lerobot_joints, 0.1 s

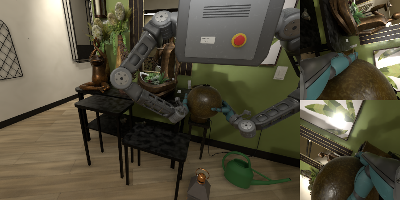R joints 18 46 -117 104 70 83 44, 157 -62 840, 27 94 20, 96 -28 1, 96, tips 16 -37 106, 23 134 104, 4 138 103, -12 135 101. L joints -39 32 -51 106 -132 -51 -113, 187 37 835, 56 -78 26, -81 -45 38, 21, tips 69 -87 87, 30 -119 116, 6 -127 122, -20 -122 115. Torso joints 376. Base. Camera -709 79 1168, 89 27 -37, 30 -96 2
{"right_j1.pos": 18.0, "right_j2.pos": 46.3, "right_j3.pos": -117.5, "right_j4.pos": 103.8, "right_j5.pos": 69.9, "right_j6.pos": 82.5, "right_j7.pos": 44.2, "right_grip.pos": 100, "right_thumb_x.pos": 15.8, "right_thumb_y.pos": -36.8, "right_thumb_z.pos": 105.9, "right_index_x.pos": 23.0, "right_index_y.pos": 133.9, "right_index_z.pos": 103.8, "right_middle_x.pos": 3.7, "right_middle_y.pos": 137.9, "right_middle_z.pos": 102.7, "right_ring_x.pos": -12.4, "right_ring_y.pos": 135.2, "right_ring_z.pos": 100.6, "left_j1.pos": -38.8, "left_j2.pos": 32.3, "left_j3.pos": -50.8, "left_j4.pos": 106.2, "left_j5.pos": -131.9, "left_j6.pos": -50.9, "left_j7.pos": -113.0, "left_grip.pos": 22, "left_thumb_x.pos": 69.1, "left_thumb_y.pos": -87.5, "left_thumb_z.pos": 86.5, "left_index_x.pos": 29.9, "left_index_y.pos": -119.1, "left_index_z.pos": 115.6, "left_middle_x.pos": 5.8, "left_middle_y.pos": -127.3, "left_middle_z.pos": 122.4, "left_ring_x.pos": -20.1, "left_ring_y.pos": -122.3, "left_ring_z.pos": 115.5, "t1.pos": 376.5, "forward.pos": 0.0, "left.pos": 0.0, "turn_left.pos": 0.0}

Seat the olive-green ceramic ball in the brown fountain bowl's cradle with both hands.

{"right_j1.pos": 18.5, "right_j2.pos": 45.2, "right_j3.pos": -117.0, "right_j4.pos": 103.9, "right_j5.pos": 70.1, "right_j6.pos": 81.5, "right_j7.pos": 44.3, "right_grip.pos": 100, "right_thumb_x.pos": 14.8, "right_thumb_y.pos": -31.8, "right_thumb_z.pos": 109.4, "right_index_x.pos": 21.5, "right_index_y.pos": 126.4, "right_index_z.pos": 109.1, "right_middle_x.pos": 3.9, "right_middle_y.pos": 128.4, "right_middle_z.pos": 108.6, "right_ring_x.pos": -12.5, "right_ring_y.pos": 129.7, "right_ring_z.pos": 104.7, "left_j1.pos": -38.1, "left_j2.pos": 32.2, "left_j3.pos": -52.2, "left_j4.pos": 106.4, "left_j5.pos": -133.0, "left_j6.pos": -50.2, "left_j7.pos": -112.1, "left_grip.pos": 7, "left_thumb_x.pos": 67.0, "left_thumb_y.pos": -87.8, "left_thumb_z.pos": 88.2, "left_index_x.pos": 27.0, "left_index_y.pos": -114.1, "left_index_z.pos": 117.9, "left_middle_x.pos": 4.7, "left_middle_y.pos": -118.4, "left_middle_z.pos": 126.5, "left_ring_x.pos": -12.4, "left_ring_y.pos": -89.2, "left_ring_z.pos": 125.5, "t1.pos": 377.0, "forward.pos": 0.0, "left.pos": -0.5, "turn_left.pos": 0.0}
